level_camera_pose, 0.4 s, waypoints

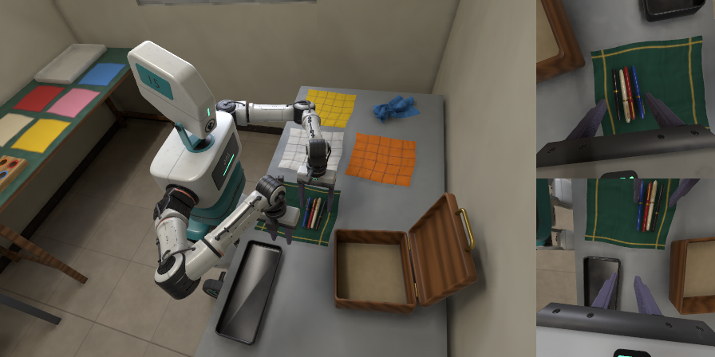R -89 904 480, 0 100 0, 94 0 -35, 40. L 32 1008 660, -6 98 -19, -95 0 31, 90. Base. Camera 1052, -11 77 62, 99 15 0
R478726370500600500594500465040 L508752415494598481405500531090 B500500500

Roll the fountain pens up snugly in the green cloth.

L505752413500600498405500530108
